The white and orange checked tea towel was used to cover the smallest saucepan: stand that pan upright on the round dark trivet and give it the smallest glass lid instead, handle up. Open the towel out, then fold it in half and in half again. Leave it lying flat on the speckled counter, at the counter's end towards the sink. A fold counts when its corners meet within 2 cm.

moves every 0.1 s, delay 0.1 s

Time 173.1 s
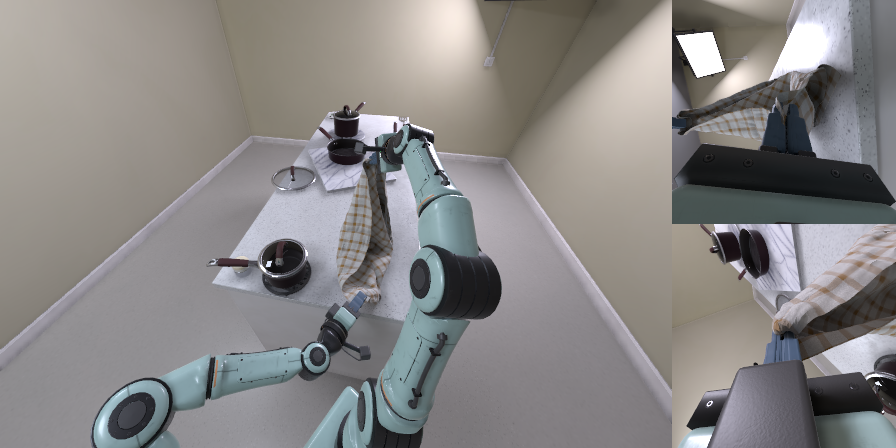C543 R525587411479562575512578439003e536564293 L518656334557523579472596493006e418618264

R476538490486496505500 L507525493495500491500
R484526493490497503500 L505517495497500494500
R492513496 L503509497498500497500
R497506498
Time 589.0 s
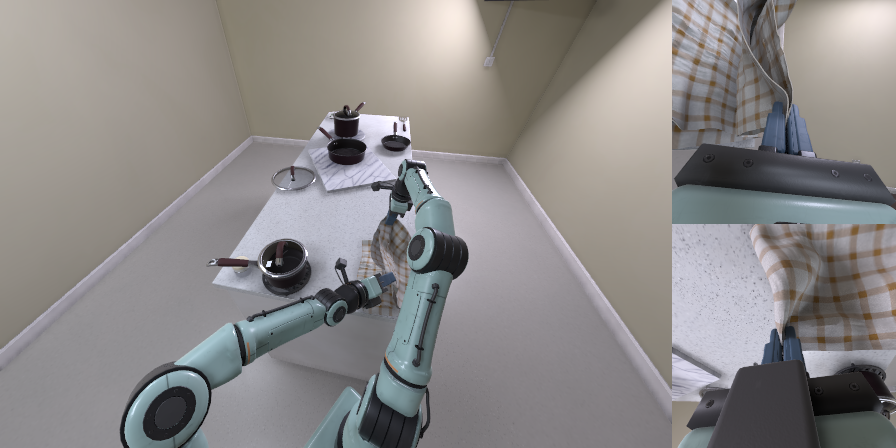C543 R549639403489599513482511402007e547585321 L540637343576534555553418478007e441593264

R524480496502500502500 L525475496506503502500
R525481496503500502500 L527479496506504503500
R526482496502500502500 L528481496507504503500
R527483496502500502500 L528484495507504503500
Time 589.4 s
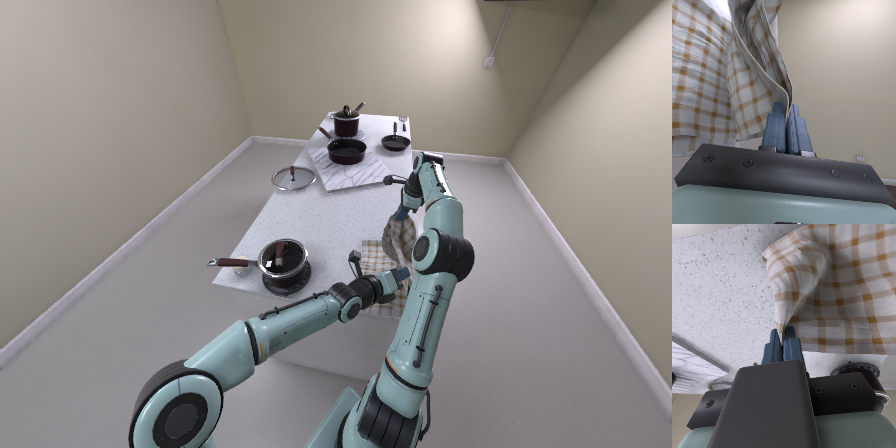C543 R557632402487598516482513403007e550584319 L549629341577533554554421470007e448589263

R527484495502500502500 L527486495507504503500
R524488495502500502500 L526494495505504502500
R521492496502500501500 L524504496503503500500
R514498498 L519515497500501498500
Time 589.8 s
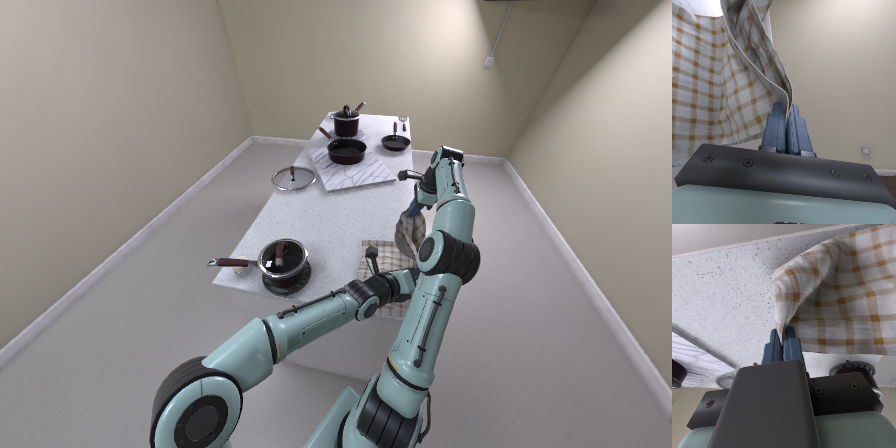C543 R566628400485597518482515403007e553586319 L558626340579531553555425463007e454588264

R509502499e508502498 L513521498498500497500
R505504499e506501498 L508522498497500497500e505510509
R504504499 L506520498497500498500e502511509
L504513499
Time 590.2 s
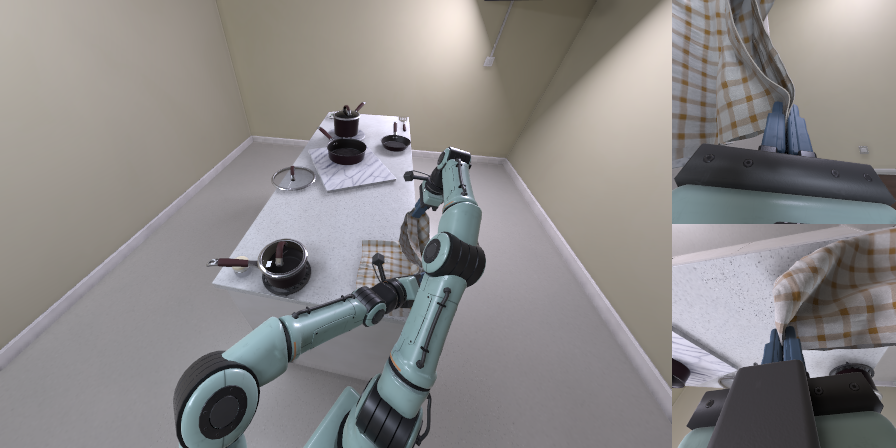C543 R568629399485597519482516403007e554586319 L561633339580530552552423464007e457590266

R501502500
L501502499499500500500
hold
hold
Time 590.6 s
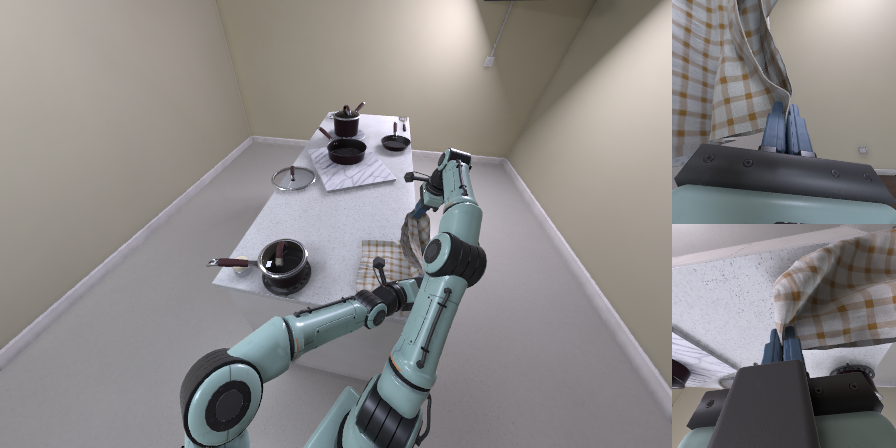C543 R569629399485597519482516403007e555586319 L562635339580531552552422466007e458592267

hold
R495501501 L494499501499499499500
R490503502499500500500 L488498503497498499500
R481506504498500499500 L479498505495497498500
R476508505498500498500 L473499506494497498500
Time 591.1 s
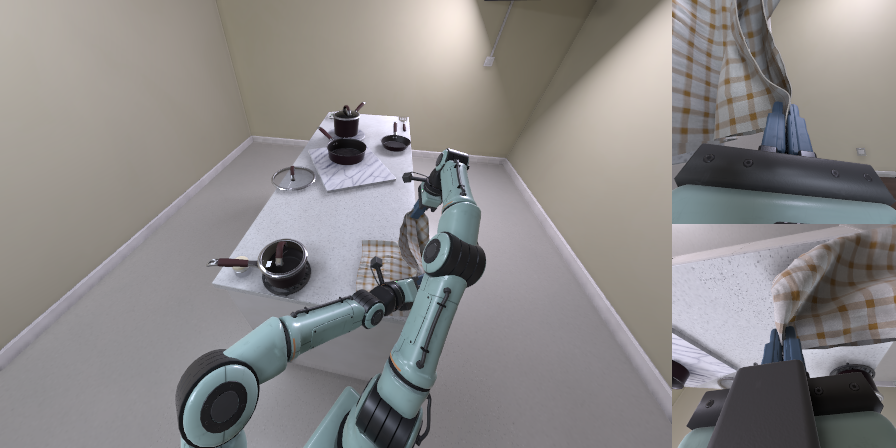C543 R567630400485597518482515403007e554586319 L560635339580531552552421468007e456592267

R472511506498500498500 L469504507494497498500
R471514505498500498500 L470508506495497498500
R472516505 L472514506495497499500
R473518505498500499500 L474517506
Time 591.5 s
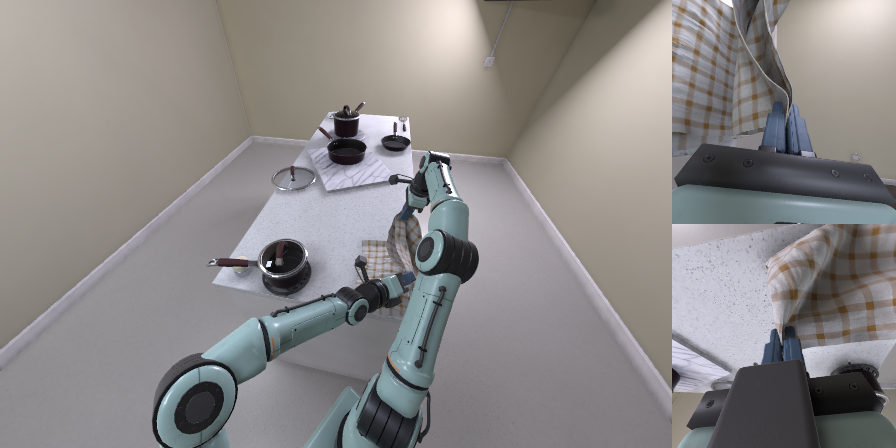C543 R557635402487598515482513402007e550585320 L549637341578533553551417476007e447594266

R474519505 L475519505496498500500
R475520505498500499500 L477520505497498500500
R477520504 L478521504497498500500
R478520504498500499500 L480521504497498501500
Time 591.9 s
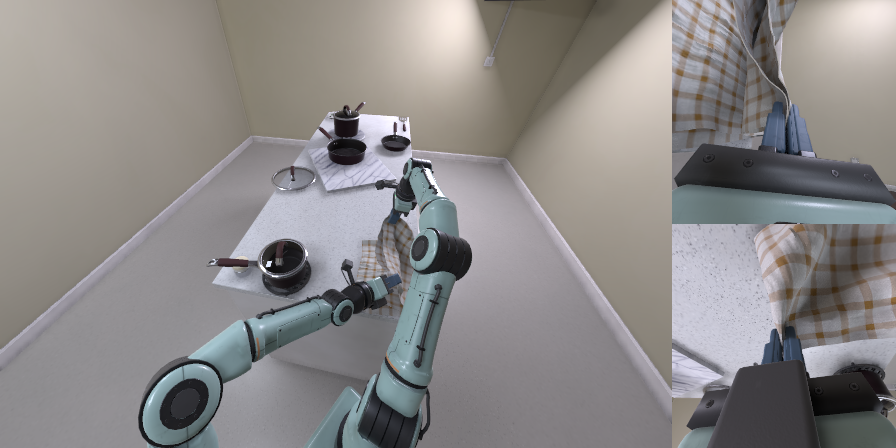C543 R548641404488598513482511402007e548585321 L541643343577535554552417481007e441597267

R480521503 L482522504497499501500
R480521503498500500500 L484522504497499501500
R482521503498500500500 L485522504497499501500
R483520503498500500500 L486520503497498501500
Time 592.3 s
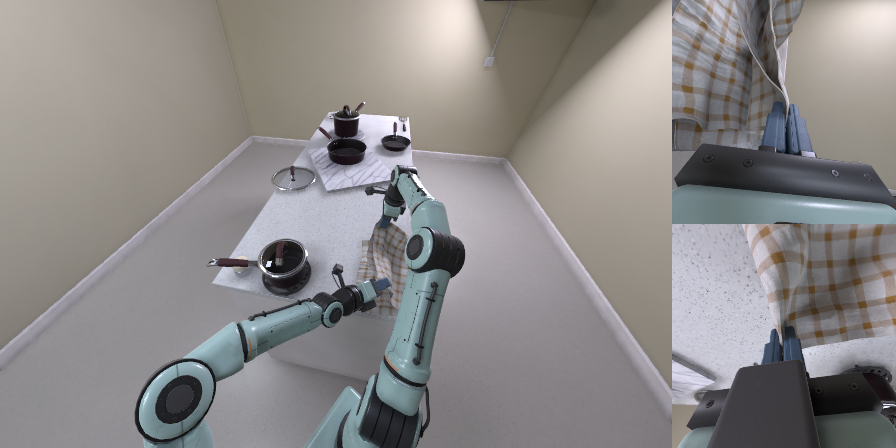C543 R542647405489599511482509402007e547586323 L535650345576537553553417484007e438601268

R485518502498500500500 L488519502
R488515502 L490516502498499501500
R492509501 L493510501
L496504501
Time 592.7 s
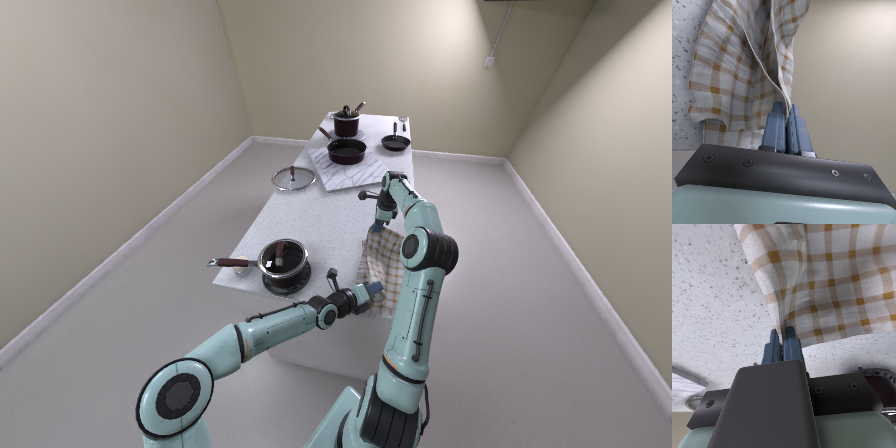C543 R537654406489599509482507402007e545589325 L531656345574540553554417487007e435604269

hold
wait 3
R498505501499499499500 L499503501498499499500
R497509502 L497507501496497498500
R494516503499498498500 L495513502493496497500
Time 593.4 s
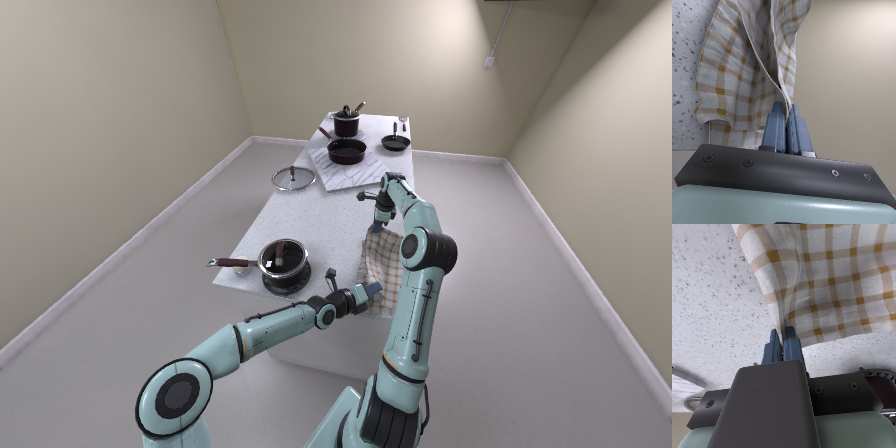C543 R536655406489599509483507402007e545589326 L531657346574540553554417488007e435605269

R492520504499497498500 L494516502491495496500
R490522504498497497500 L493517503490495495500
R490523504498497498500 L493517503490495495500
R492521503498498498500 L494516502491495495500
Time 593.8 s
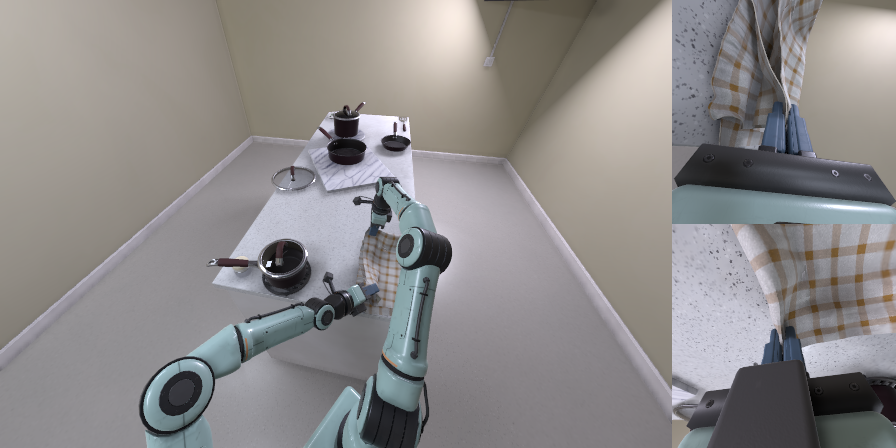C543 R534660407491599507485506401007e544592328 L529662346573542553551414498007e434607270

R494520503499498498500 L496514501491496496500
R496517502499498498500e500511507 L497511501492496496500
R497516502 L497509502493496497500
R498515502499499499500 L498508502494496497500
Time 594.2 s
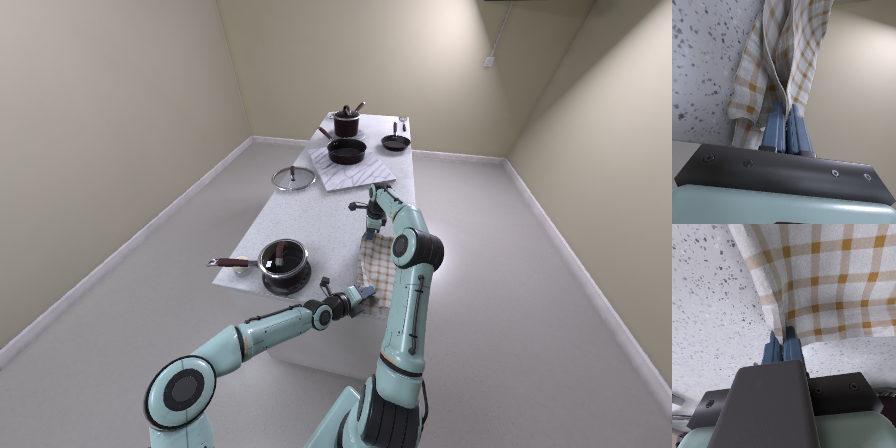C543 R531668408494600505488504401007e543596332 L527667347573544553545412511007e434610271

R498515502499499499500 L499508501494497497500
R497514502 L499507501495497497500
R498512501499500499500 L498506501495497497500
R499507501 L499504501
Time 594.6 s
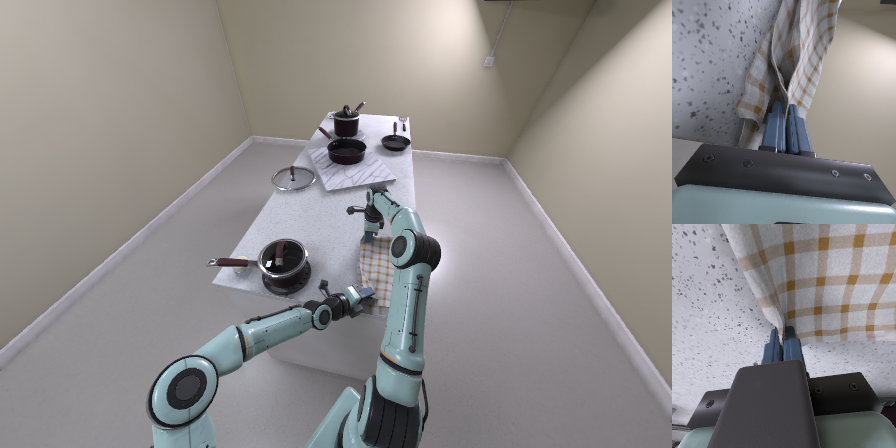C543 R531673408495600504489503401007e542599334 L527669347572545552542411519007e434611271

hold
R500501500
hold
hold
hold
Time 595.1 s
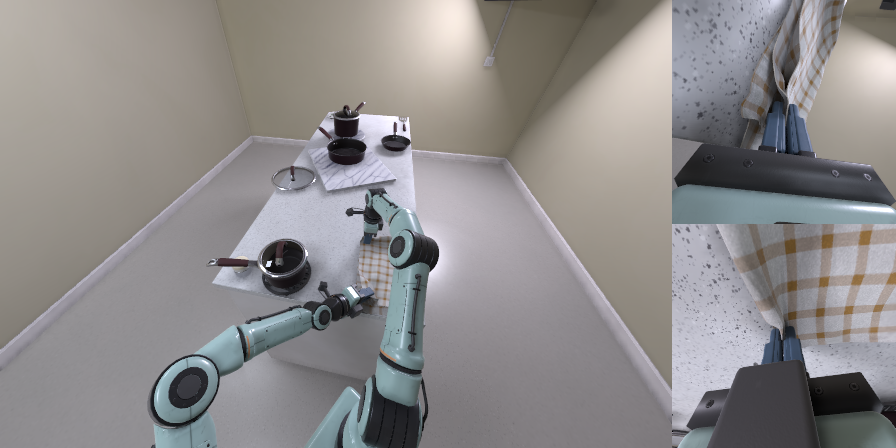C543 R531674409495600503489503401007e542599334 L527670348572545553540411521007e434612271

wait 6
L498502499499500499500
L497503499498499499500
L496505499498499498500
L497505499498499498500
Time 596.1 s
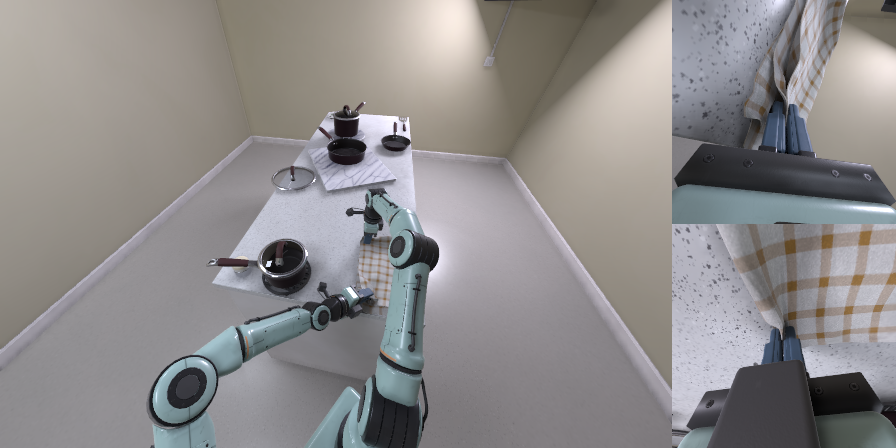C543 R531674409495600503489503401007e542599334 L526671347572545552539411523007e433612271

L498503499
L499500500499499500510
L501497501
L502496501500500500505
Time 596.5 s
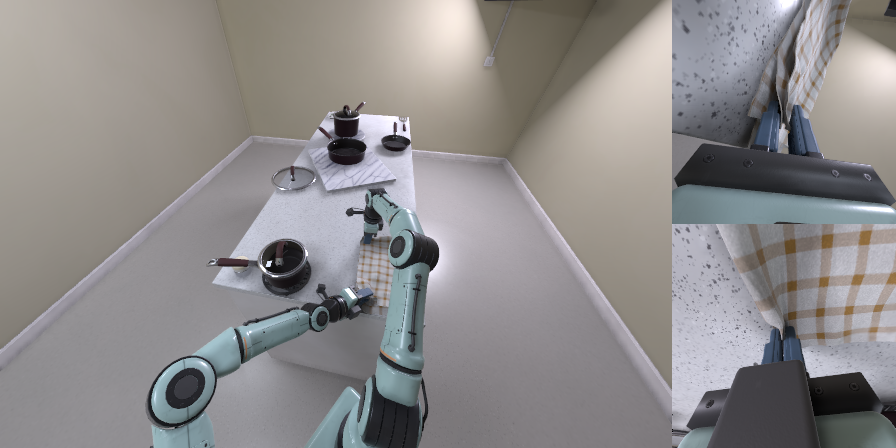C543 R531674409495600503489503401007e542599334 L525671347572545552538411524017e433613271

L502496501
L501497501
L501498501
hold
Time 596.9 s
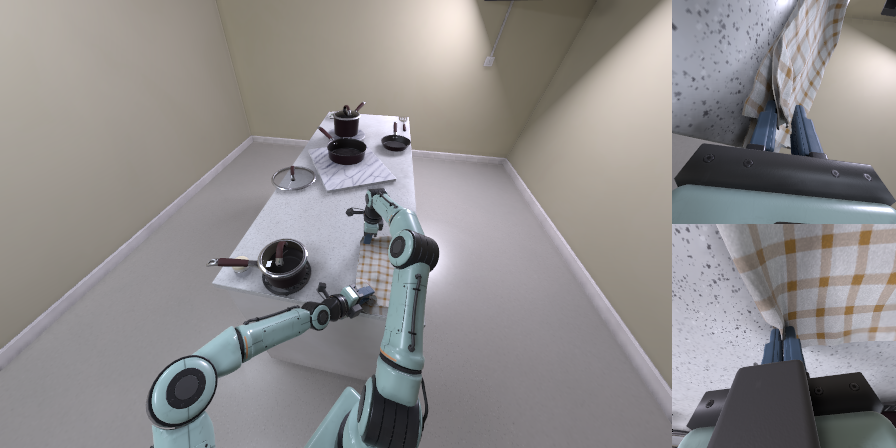C543 R531674409495600503489503401007e542599334 L526670347572545552538411524022e433612271

hold
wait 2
L496500498
L493500495
L489500492
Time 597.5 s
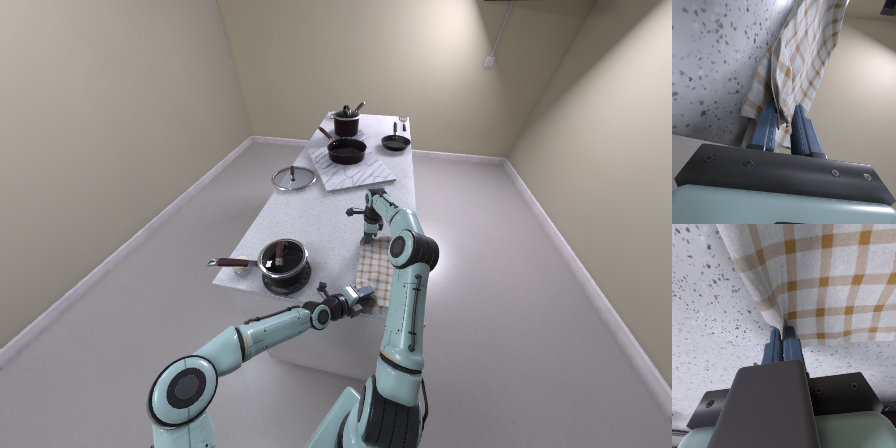C543 R531674409495600503489503401007e542599334 L525670347572545552538411524022e432612271

L487499491
L487499490
L486499490500500500503
L486500489
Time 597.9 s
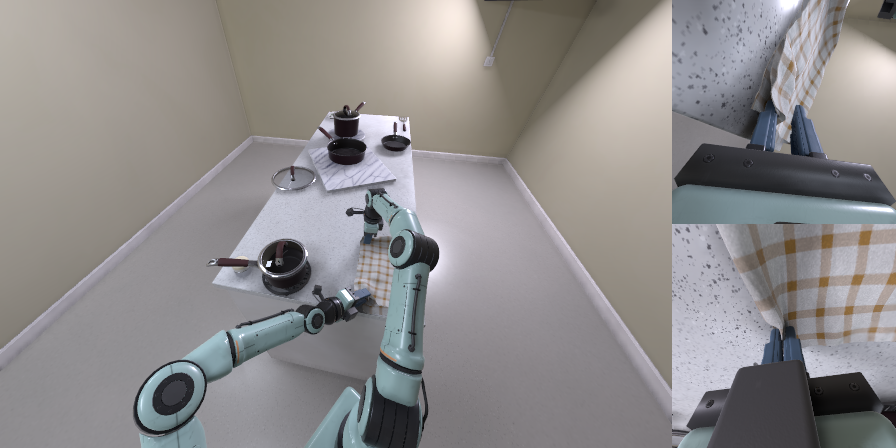C543 R531674409495600503489503401007e542599334 L521670344572545552538411524022e428611268

L486500490
L486500490
L487500490
L487499491
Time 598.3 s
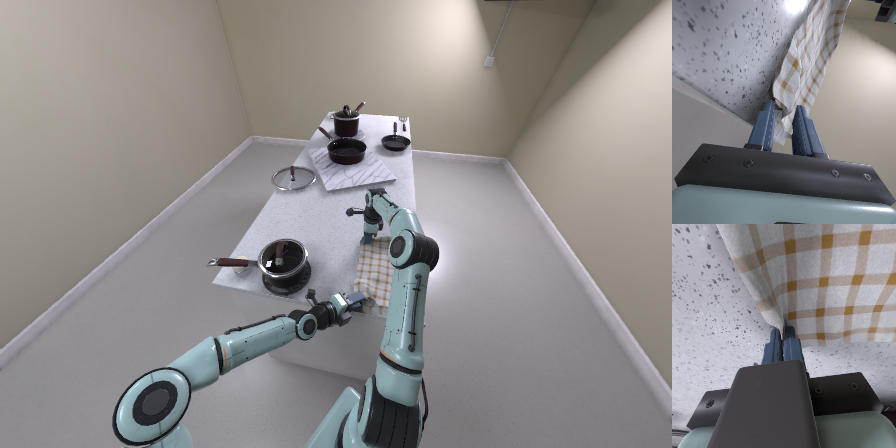C543 R531674409495600503489503401007e542599334 L516670341572545552538411524025e423611265

L489500492
L493500495
hold
hold
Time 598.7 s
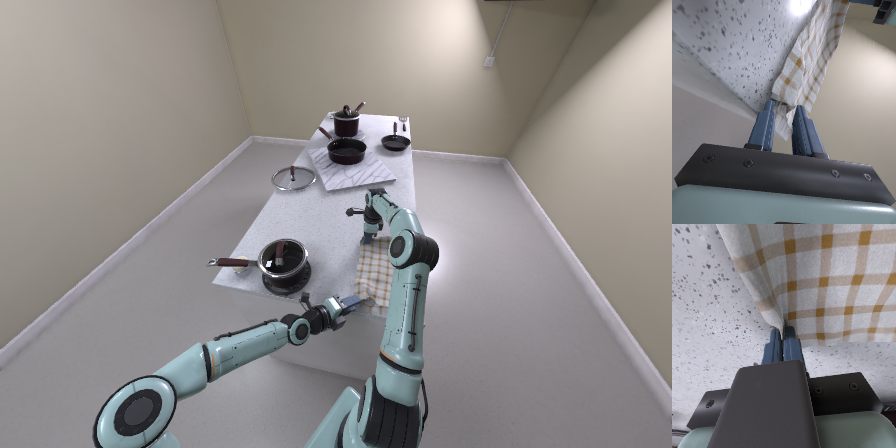C543 R531674409495600503489503401007e542599334 L513670338572545552538411524025e420610263

hold
R500500500500499500508
R500499501500499500523
hold
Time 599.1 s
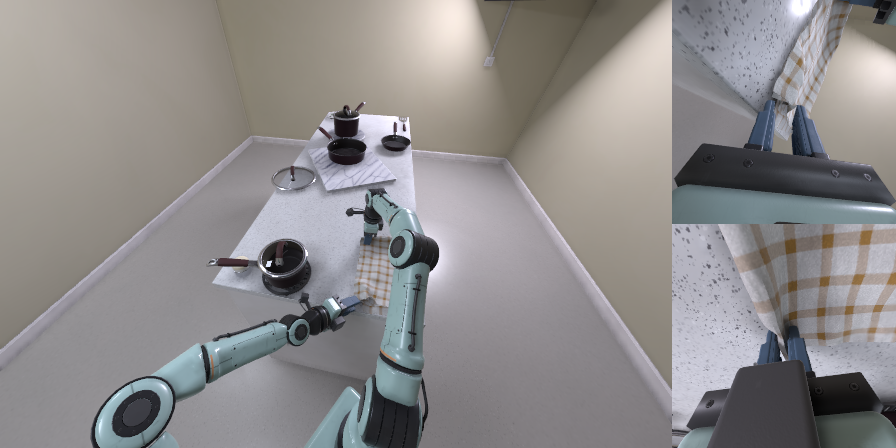C543 R531674409495600503490503401030e542599334 L513670338572545552538411524025e420610263

R500498501
R500494500
R500488500500500500505
R500479501
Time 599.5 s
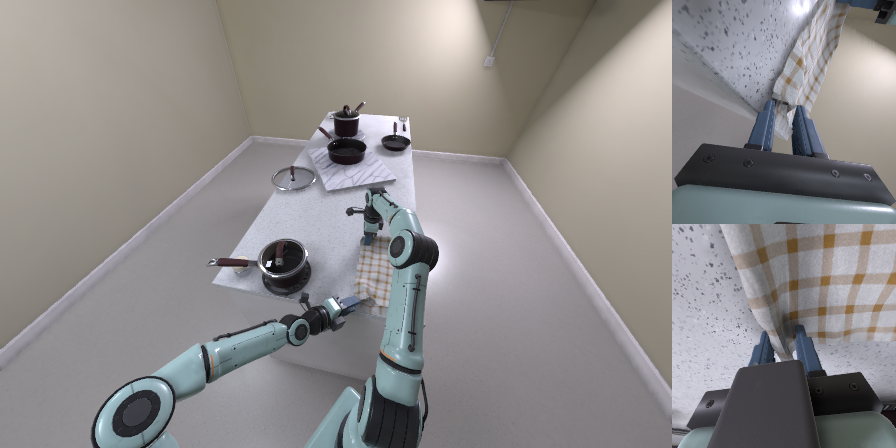C543 R531673409495600503490503401035e542600334 L513670338572545552538411524025e420611263

R500474501
R501475501
R501480501
R500488501
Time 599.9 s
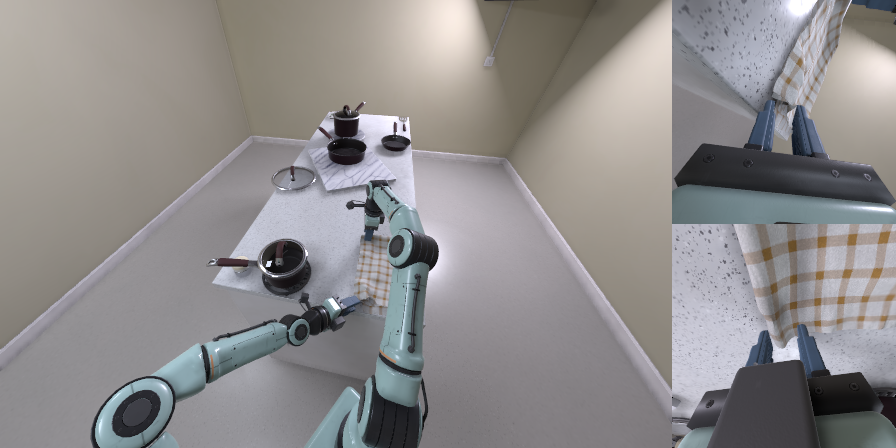C543 R531664409495600503490503401035e541597333 L513670338572545552538411524025e420611263

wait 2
R500500500
hold
R500500499
R499499496500496499500 L500499499501499500500
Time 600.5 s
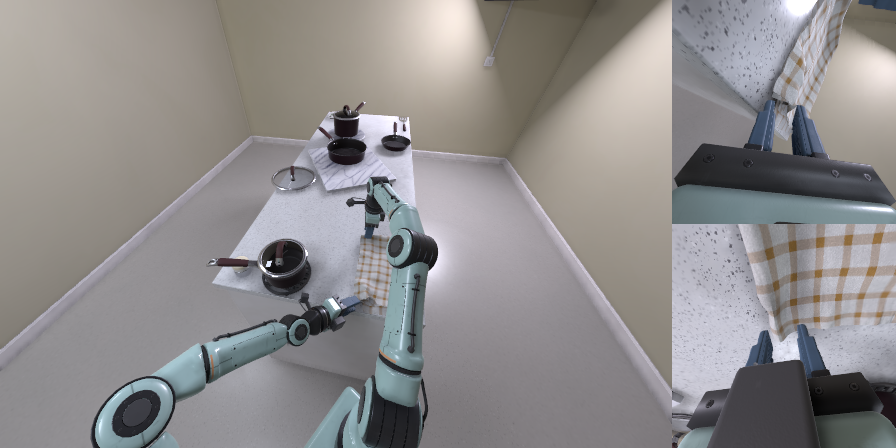C543 R531663409495600503490503401035e541597333 L513670338572545552538411524025e420611263

R498497492500491499500 L499499498502497499500
R496495486499485499500 L500498496503495499500
R495494481499481499500 L499499495503494498500e501493498
R495494478499478499500 L500498495504494498500
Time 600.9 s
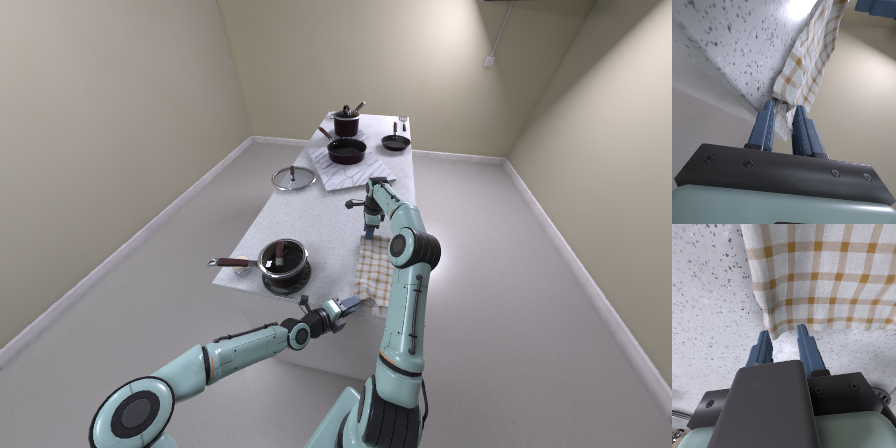C543 R530662406496600502501503400035e541595331 L513669337571543556536410523025e420609262

R495493478499476498500 L499499495504493497500
R494493478499476498500 L499498495505493497500
R494493478499476498500 L499498495505493497500
R494494477499477499500e504484484 L499498495505493498500
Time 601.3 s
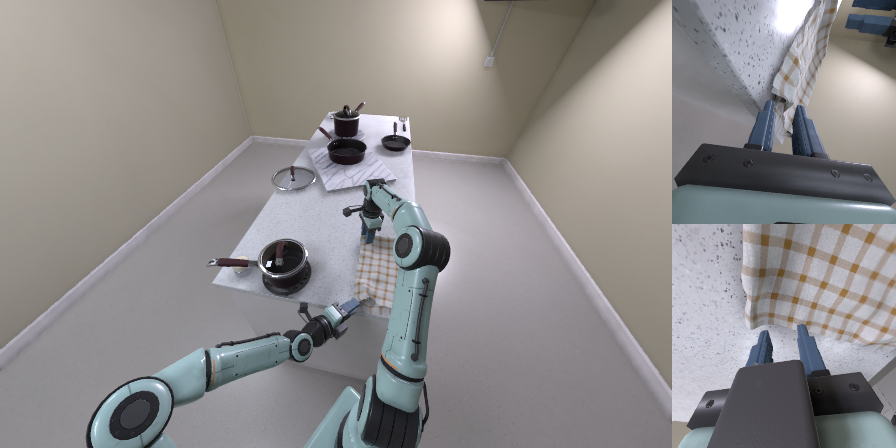C543 R528659398498600500532501405035e542587325 L513669335567537564531407521025e421607262

R494493478500477499500e504484484 L499498495504493498500
R495494477500477499500 L500498494504493498500
R494495477499476499500 L500498494504493498500
R493497475499476499500 L500499494505493498500
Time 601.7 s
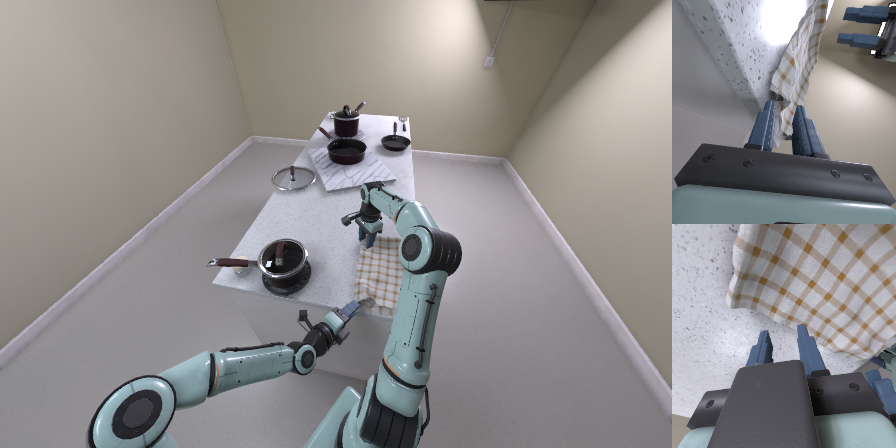C543 R526657390499600500557500418035e543581319 L512668334562532572527406518025e423605262

R493499474499476499500 L501499494505493499500
R494501472500477499500 L502499493505494499500
R494502471500477500500 L502498493505494500500
R494503470500477500500 L502499493505493500500
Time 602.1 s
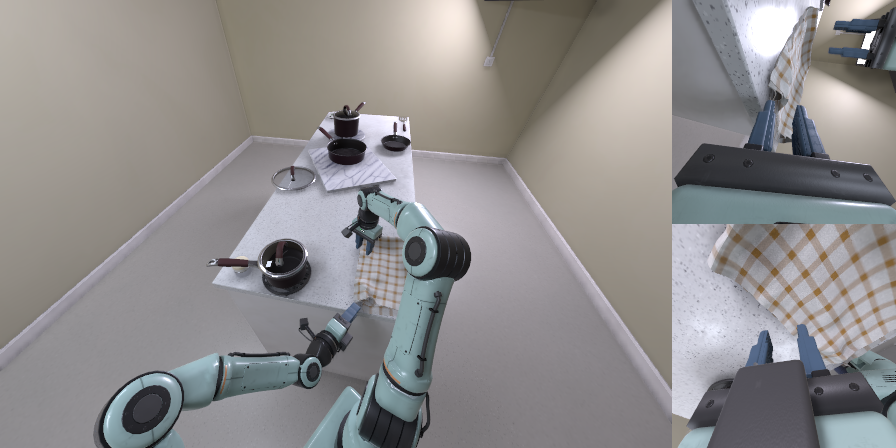C543 R523657381500600500577499437035e541575312 L513668331557527578525404515025e425605264

R493503470500476500500 L502498493505493500500
R493503470500476500500 L502499493505493500500
R493502471499476500500 L502499493505493500500
R493502471499477500500 L502499493505493500500
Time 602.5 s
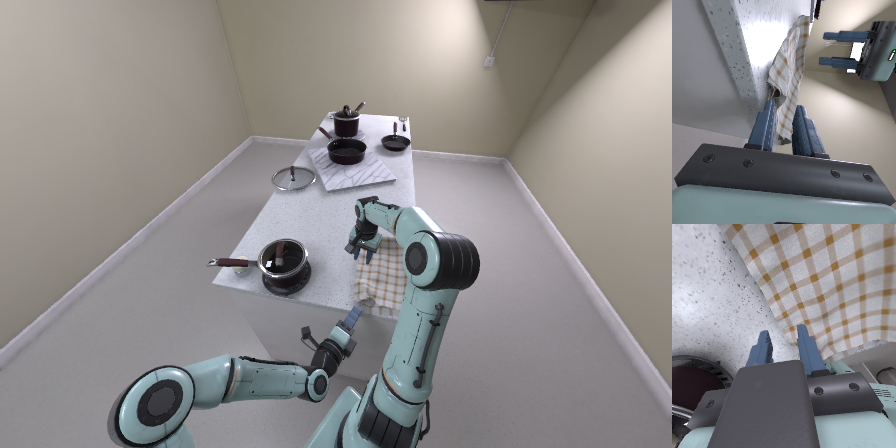C543 R521658371500600500592500461035e538569305 L513667329550522584524403511025e429605266

R493502472499477500500 L502499493504494500500
R495502475500481500500 L501499494504495500500
R496502481500485500500 L501499495503496500500
R498501488500491500500 L501500497502497500500
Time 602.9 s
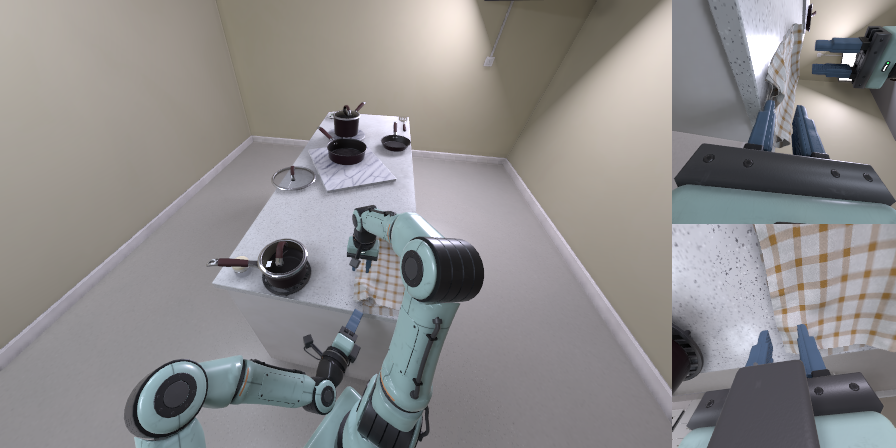C543 R519659362501600500599499484035e534565298 L514667327545518588523403508025e432606268

hold
hold
hold
R506501498500501500503 L498499498500501499505
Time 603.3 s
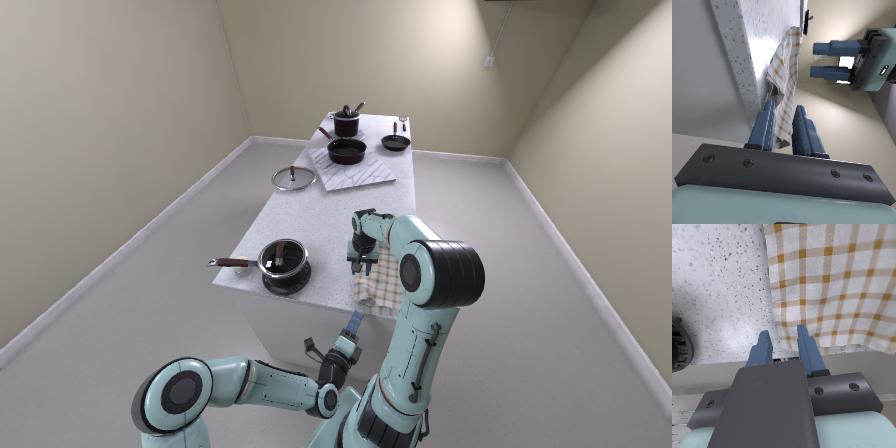C543 R518659361501600499599499488035e533565297 L514667326543517588523403508025e433606269

R513503496500502500505 L496499496500502498512
R524506492500503500500 L493500493499504496500
R530508490500503500503 L490500491499505495507
R535509488500504500500 L489500490499506495500
